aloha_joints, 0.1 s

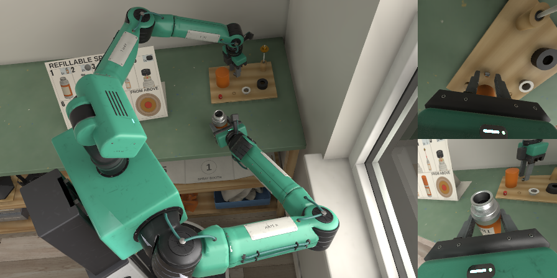R joints 69 18 -103 104 -144 14 -148, 468 192 92, 10 90 -42, 99 -12 -1, 57. L joints 88 46 -114 70 -83 66 -157, 688 412 37, 0 0 -100, 0 -100 0, 35. Torso joints 713. Base. Camera 68 -533 1327, 22 48 -85, 84 -54 -8
[1.536, 0.798, -1.981, 1.218, -1.440, 1.151, -2.746, 0.32, 1.208, 0.316, -1.792, 1.815, -2.515, 0.243, -2.575, 0.52, 0.713, 0.000, 0.000, 0.000]

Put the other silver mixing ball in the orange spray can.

[1.513, 0.789, -1.980, 1.203, -1.446, 1.131, -2.748, 0.32, 1.206, 0.317, -1.790, 1.817, -2.517, 0.243, -2.575, 0.43, 0.713, 0.000, 0.000, 0.000]
